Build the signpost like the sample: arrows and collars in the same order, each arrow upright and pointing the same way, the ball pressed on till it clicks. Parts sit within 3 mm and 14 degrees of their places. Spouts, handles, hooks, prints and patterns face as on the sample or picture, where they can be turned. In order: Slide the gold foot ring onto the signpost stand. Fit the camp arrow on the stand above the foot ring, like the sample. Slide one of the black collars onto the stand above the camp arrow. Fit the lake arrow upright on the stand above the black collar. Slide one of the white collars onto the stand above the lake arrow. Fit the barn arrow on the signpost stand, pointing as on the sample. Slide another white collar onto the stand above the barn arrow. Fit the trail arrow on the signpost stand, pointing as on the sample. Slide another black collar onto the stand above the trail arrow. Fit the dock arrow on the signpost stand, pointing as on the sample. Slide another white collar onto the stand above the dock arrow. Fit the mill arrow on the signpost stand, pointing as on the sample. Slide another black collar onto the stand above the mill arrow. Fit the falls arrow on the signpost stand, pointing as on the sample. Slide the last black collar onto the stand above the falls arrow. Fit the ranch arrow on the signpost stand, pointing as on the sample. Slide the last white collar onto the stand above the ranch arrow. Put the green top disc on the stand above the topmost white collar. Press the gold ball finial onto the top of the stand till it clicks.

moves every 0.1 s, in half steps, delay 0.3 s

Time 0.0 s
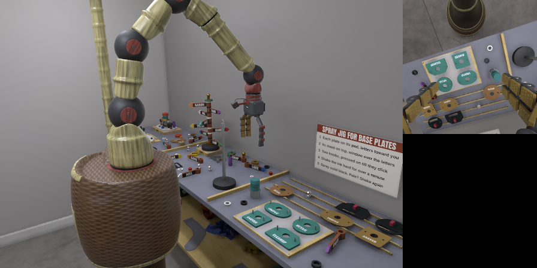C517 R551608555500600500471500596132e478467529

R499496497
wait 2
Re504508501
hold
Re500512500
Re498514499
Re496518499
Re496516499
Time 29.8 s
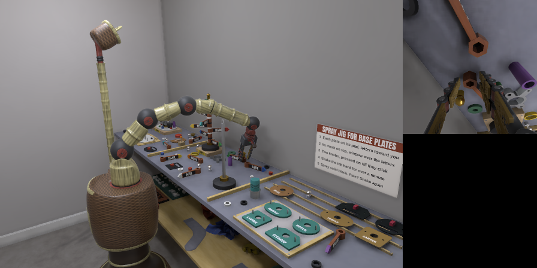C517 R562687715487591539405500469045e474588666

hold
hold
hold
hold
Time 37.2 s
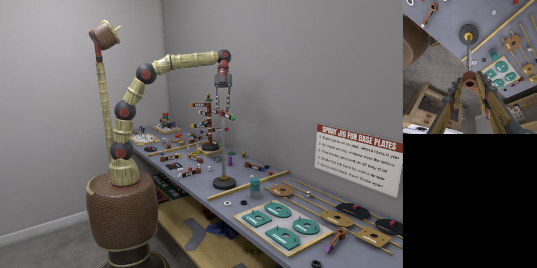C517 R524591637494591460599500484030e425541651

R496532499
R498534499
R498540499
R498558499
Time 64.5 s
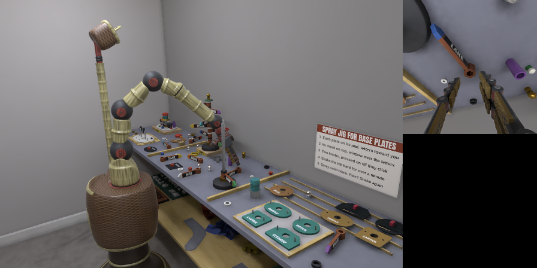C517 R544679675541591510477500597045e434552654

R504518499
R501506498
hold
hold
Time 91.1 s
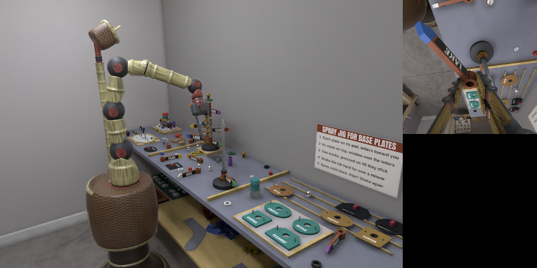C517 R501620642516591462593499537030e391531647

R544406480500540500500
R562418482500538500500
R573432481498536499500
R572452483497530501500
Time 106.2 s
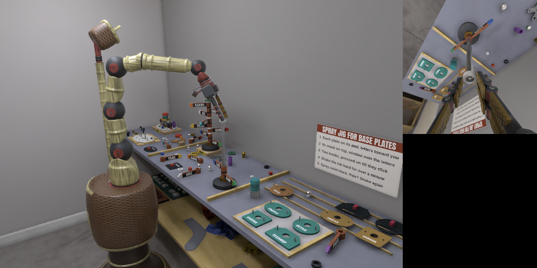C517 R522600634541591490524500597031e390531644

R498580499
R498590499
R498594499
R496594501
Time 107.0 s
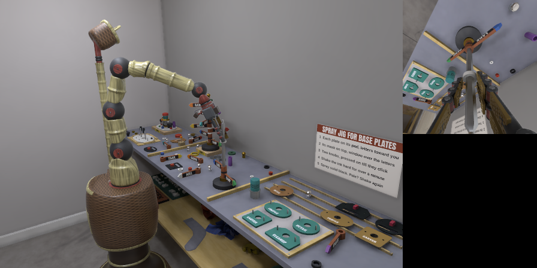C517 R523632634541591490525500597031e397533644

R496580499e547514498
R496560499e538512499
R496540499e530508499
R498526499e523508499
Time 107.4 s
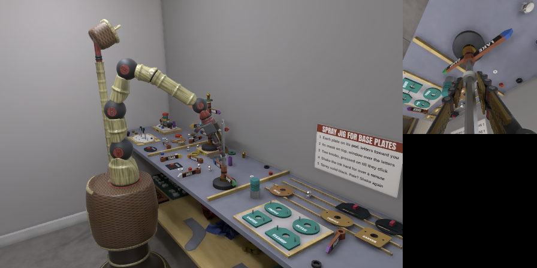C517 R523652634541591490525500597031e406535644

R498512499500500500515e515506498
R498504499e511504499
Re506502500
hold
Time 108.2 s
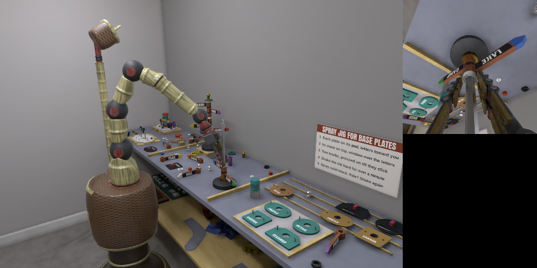C517 R523661634541591490525500597042e410536644

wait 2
R486486504
R472474510
R449458524500498500500
R433450540
R427456559500496500500
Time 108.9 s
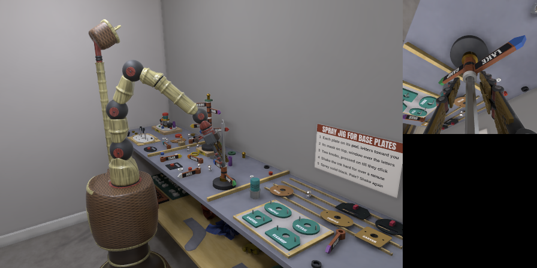C517 R521660635541591490525500597046e407535644

R432470577500494500500
R442488591501492503500
R454502599501492503500
R460514601501492503500
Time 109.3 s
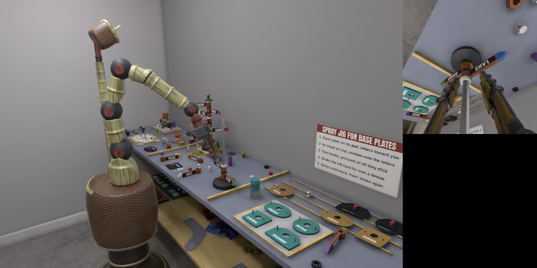C517 R508651645542590490522500597046e389532645

R462520601502490501500
R461520603502490501500
R461518603504490501500
R461516603504488501500
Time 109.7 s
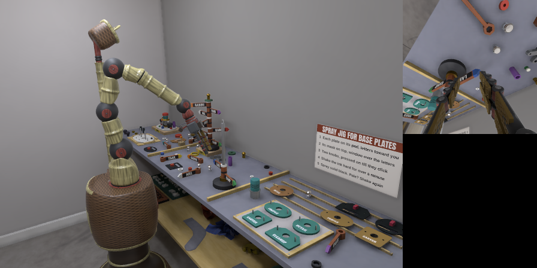C517 R498652665542590492517501599046e386533646

R460516603502488501500
R458516602501488503500
R456516601503488503500
R454514599504488501500
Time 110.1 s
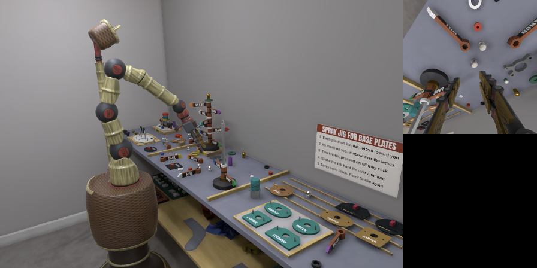C517 R491656687543590495510501600046e388534648

R452512598502486501500
R449510597502486501500
R448508599503486503500
R450504600503486503500
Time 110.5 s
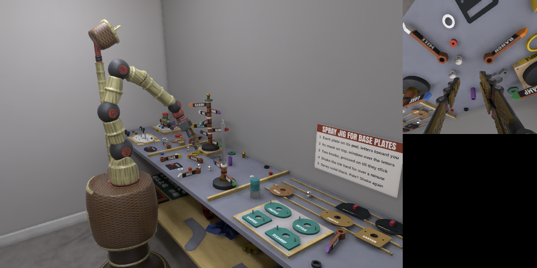C517 R482660708542591499502501600046e391535653

R454502601501486503500
R460500603502486501500
R465498604502486501500
R473494607502488501500
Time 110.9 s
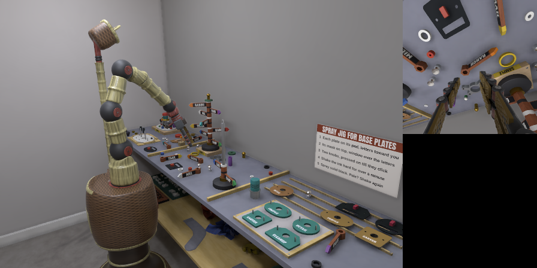C517 R471661730542591503492501600046e394536661

R477492608501488503500
R481492609501490503500
R485490608502490501500
R487488607504490501500
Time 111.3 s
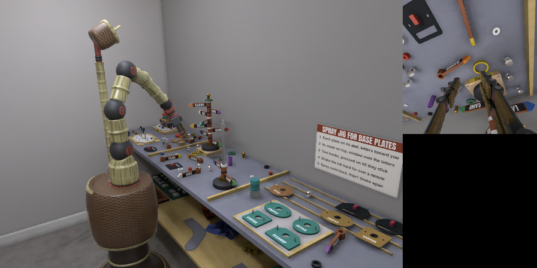C517 R465661749541591506484501599046e396538670

R490488606504490501500
R492488606502490501500
R493488609502492501500
R493488609503492499500
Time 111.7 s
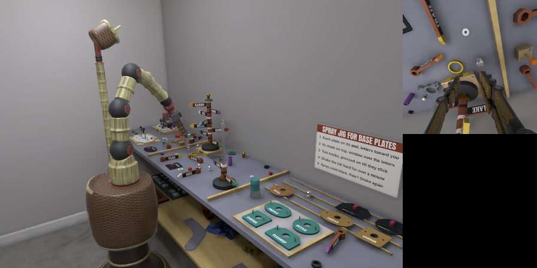C517 R462660775539591509477501597046e400544687

R494486607503492499500
R497494604502492501500
R499506602502492501500
R505534592503492499500
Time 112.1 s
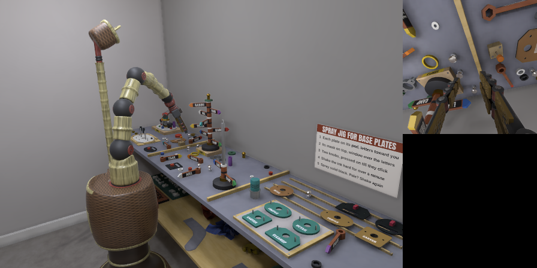C517 R461658799539591511471501596046e402551703

R510554576503494499500
R512564548503496499500
R512558523
R508542507
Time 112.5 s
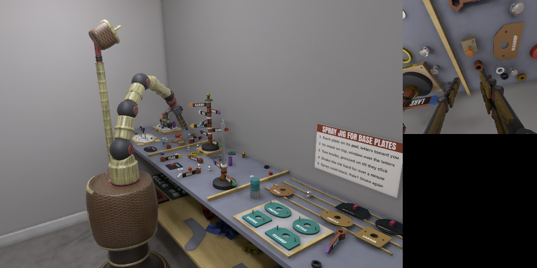C517 R461662820538592513466501594046e406564719

R504524499
hold
R499500497
hold
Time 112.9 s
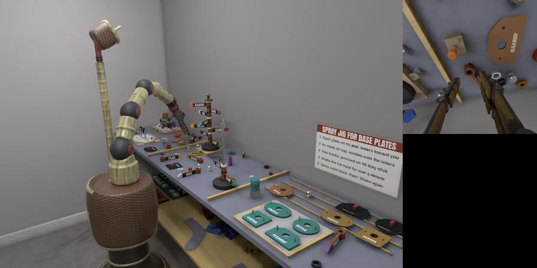C517 R464674826538591514465500594046e408569723

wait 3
R499496496
hold
R499494496
hold
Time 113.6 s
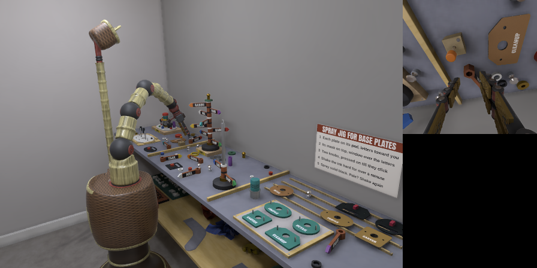C517 R464675826538591514465500594046e408569723

hold
hold
R503506499
R504518499
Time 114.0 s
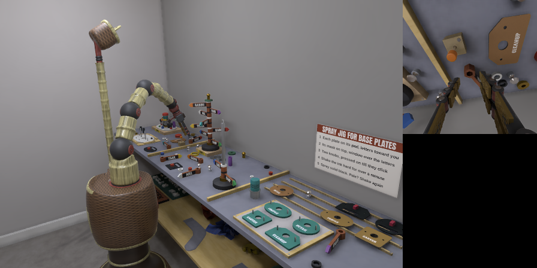C517 R464674826538591515465500594046e408569723

R508534500500498500500
R510540501
R508536500
R504528499
R503516499
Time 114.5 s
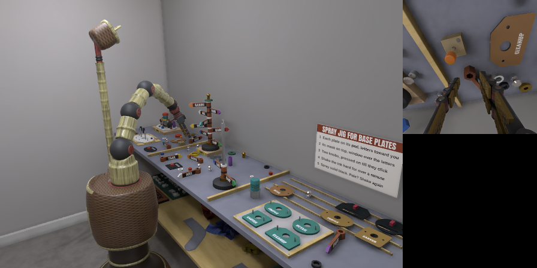C517 R465680826538591515464500593046e409573726

R501512496
hold
hold
R499496497500500500476
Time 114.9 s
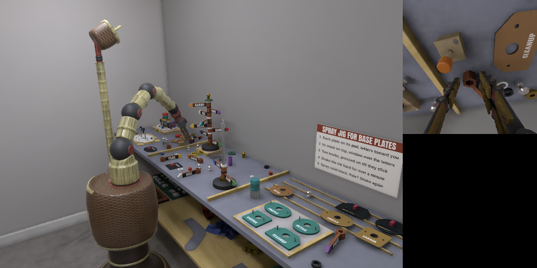C517 R467686827538591515464500593046e410575727

hold
hold
hold
hold
hold
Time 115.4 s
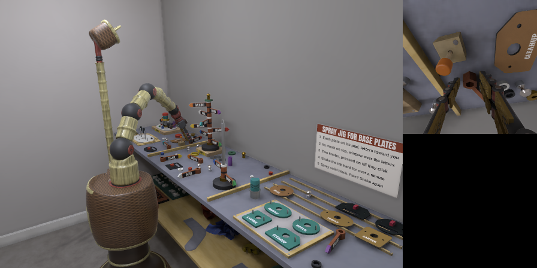C517 R467687827538591515464500593045e410576727

hold
hold
hold
hold
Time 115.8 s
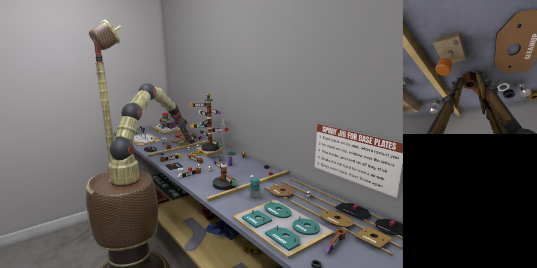C517 R467687826538591515464500593031e410576727

R497480497
R492460493
R485428489
R481406481
R480394471
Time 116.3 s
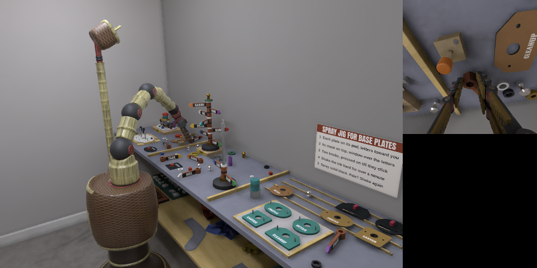C517 R466684826538591515464500593030e410574726

R478398455
R480404443
R479410433
R483422419
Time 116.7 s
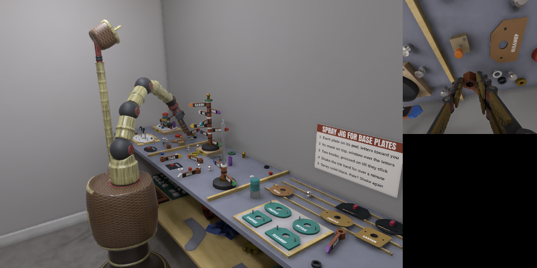C517 R462664820538591515464500593030e406562716

R484430409
R486440403
R487444402
R488448398497502501500
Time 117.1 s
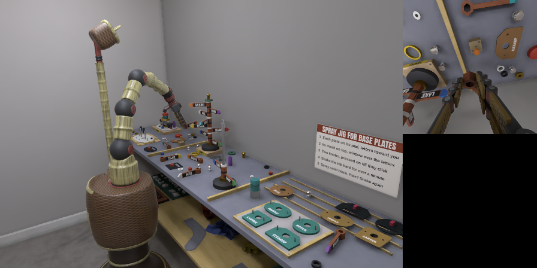C517 R458648804538591516464499593030e401549700

R490448398
R492448397498504499500
R494450398
R497450396497506501500
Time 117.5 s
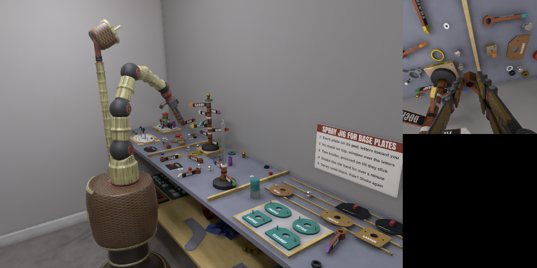C517 R456637784538591515464499593030e396539680

R499450397497506501500
R505452397498508499500
R509454396498510499500
R516456396500514500500
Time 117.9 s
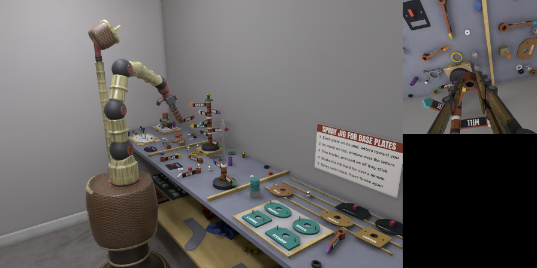C517 R455627763538591514467499594030e389534661

R520458395499516502500
R530462396497520501500
R540466399498522499500
R551472403498526499500
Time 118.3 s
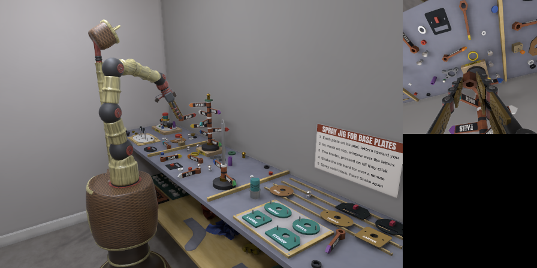C517 R458619741539591511475499597030e382532644

R561476406498532499500
R570482411498536499500
R574486416497536497500
R576486417497536497500
